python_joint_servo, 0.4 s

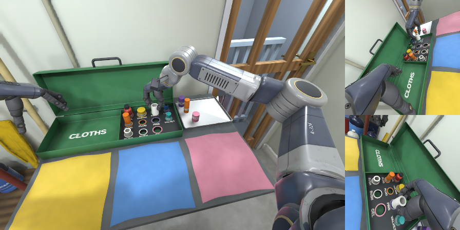R joints 29 97 -79 79 90 -65 7, 574 -41 135, 0 0 -100, 72 70 0, 21, tips 15 30 124, 24 66 125, 6 66 125, -10 42 56, -22 42 51. L joints 55 82 -42 83 88 -102 -21, 502 296 202, -1 0 -100, -71 71 0, 96, tips 15 12 123, 21 -106 124, 4 -106 125, -13 -107 122, -28 -104 102. Torso joints 511. Base. Head -12 42. Camera 116 -16 498, 72 -15 -67, -21 -98 0
right.servo_j([0.510, 1.692, -1.381, 1.381, 1.577, -1.138, 0.127])
right.gripper.move(0.021)
right.move_thumb(0.015, 0.030, 0.124)
right.move_index(0.024, 0.066, 0.125)
right.move_middle(0.006, 0.066, 0.125)
right.move_ring(-0.010, 0.042, 0.056)
right.move_little(-0.022, 0.042, 0.051)
left.servo_j([0.966, 1.426, -0.733, 1.444, 1.541, -1.774, -0.360])
left.gripper.move(0.096)
left.move_thumb(0.015, 0.012, 0.123)
left.move_index(0.021, -0.106, 0.124)
left.move_middle(0.004, -0.106, 0.125)
left.move_ring(-0.013, -0.107, 0.122)
left.move_little(-0.028, -0.104, 0.102)
torso.move(0.511)
base.move(0.000, 0.000, 0.000)
head.move(-0.208, 0.735)

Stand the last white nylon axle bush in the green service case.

right.servo_j([0.403, 1.664, -1.420, 1.420, 1.530, -1.092, 0.188])
right.gripper.move(0.006)
right.move_thumb(0.017, 0.047, 0.119)
right.move_index(0.023, 0.057, 0.123)
right.move_middle(0.006, 0.058, 0.122)
right.move_ring(-0.011, 0.042, 0.057)
right.move_little(-0.021, 0.041, 0.052)
left.servo_j([0.966, 1.425, -0.734, 1.445, 1.540, -1.773, -0.360])
head.move(-0.209, 0.737)
